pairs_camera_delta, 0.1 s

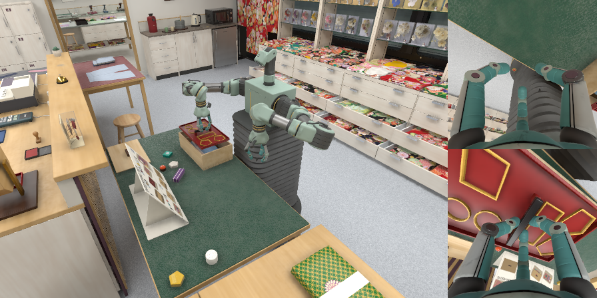R -125 -126 1661, 4 84 55, 52 45 -72, 19, tips 0 -13 148, 16 12 149, -15 12 148. L 170 37 1346, 5 84 54, -100 6 -1, 50, tips 0 33 146, 28 -17 147, -29 -16 146. Base. Camera 972, -4 -84 -55

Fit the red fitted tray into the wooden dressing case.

R: position x=+0 y=+1 z=+1 rotation rx=-0.1 ry=-0.2 rz=-0.2 grip=-15 thumb thumb_x=+0 thumb_y=+13 thumb_z=-6 index index_x=-2 index_y=-8 index_z=-2 middle middle_x=+2 middle_y=-8 middle_z=-2 | L: position x=+0 y=+0 z=+0 grip=+1 thumb thumb_x=+0 thumb_y=+1 thumb_z=+0 index index_x=+0 index_y=+0 index_z=+0 middle middle_x=-1 middle_y=+0 middle_z=+0 | base forward=+0 left=+0 turn_left=+0.0
